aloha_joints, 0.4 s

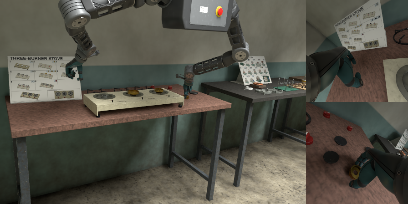R joints -10 40 -27 93 -9 -62 93, 390 -401 22, 0 0 -100, 66 -75 0, 60, tips 15 10 125, 23 84 125, 6 84 125, -10 40 66. L joints 28 70 -62 107 21 -53 82, 485 398 177, 0 -1 -100, -92 -39 0, 18, tips 17 -24 106, 17 -71 107, 6 -43 74, -10 -40 66. Torso joints 587. Base. Camera -907 965 490, 74 -61 -27, -62 -78 6
[0.488, 1.226, -1.084, 1.866, 0.363, -0.925, 1.433, 0.19, 0.017, -0.024, 0.106, 0.017, -0.071, 0.107, 0.006, -0.043, 0.074, -0.010, -0.040, 0.066, -0.178, 0.703, -0.474, 1.627, -0.160, -1.074, 1.615, 0.62, 0.015, 0.010, 0.125, 0.023, 0.084, 0.125, 0.006, 0.084, 0.125, -0.010, 0.040, 0.066, 0.587, 0.000, 0.000, 0.000]

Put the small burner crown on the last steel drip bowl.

[0.488, 1.226, -1.084, 1.866, 0.364, -0.925, 1.433, 0.19, 0.017, -0.024, 0.106, 0.017, -0.071, 0.107, 0.006, -0.043, 0.074, -0.010, -0.040, 0.066, -0.178, 0.704, -0.474, 1.628, -0.159, -1.075, 1.615, 0.50, 0.015, 0.016, 0.125, 0.023, 0.077, 0.125, 0.006, 0.077, 0.125, -0.010, 0.040, 0.066, 0.587, 0.000, 0.000, 0.000]
